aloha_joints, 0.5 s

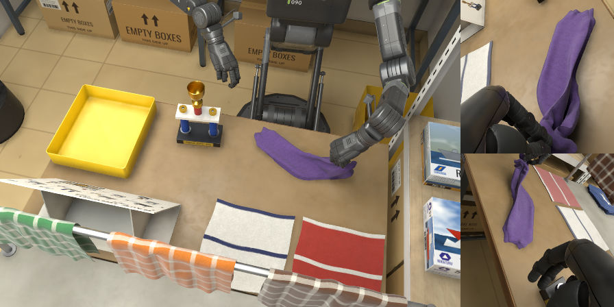R joints 65 88 -71 141 69 -47 22, 335 -238 133, 6 4 -100, 79 61 7, 31, tips 15 24 124, 24 70 125, 6 70 125, -10 40 66, -22 39 60. L joints 63 16 -31 61 59 -96 -53, 584 150 99, -4 19 -98, -21 96 19, 0, tips 16 -40 125, 23 -45 124, 6 -50 126, -10 -43 56, -22 -42 51. Torso joints 295. Base. Camera 1293 -112 1173, -53 -7 -84, -14 99 1
[1.102, 0.273, -0.548, 1.065, 1.038, -1.684, -0.928, 0.00, 0.016, -0.040, 0.125, 0.023, -0.045, 0.124, 0.006, -0.050, 0.126, -0.010, -0.043, 0.056, -0.022, -0.042, 0.051, 1.141, 1.530, -1.244, 2.456, 1.201, -0.815, 0.379, 0.32, 0.015, 0.024, 0.124, 0.024, 0.070, 0.125, 0.006, 0.070, 0.125, -0.010, 0.040, 0.066, -0.022, 0.039, 0.060, 0.295, 0.000, 0.000, 0.000]

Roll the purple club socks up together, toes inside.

[1.052, 0.311, -0.545, 1.116, 1.034, -1.683, -0.918, 0.00, 0.019, -0.075, 0.107, 0.019, -0.034, 0.118, 0.004, -0.032, 0.115, -0.011, -0.043, 0.056, -0.021, -0.042, 0.051, 1.141, 1.529, -1.244, 2.456, 1.200, -0.816, 0.380, 0.32, 0.015, 0.024, 0.124, 0.024, 0.070, 0.125, 0.006, 0.070, 0.125, -0.010, 0.040, 0.066, -0.021, 0.039, 0.060, 0.295, 0.000, 0.000, 0.000]
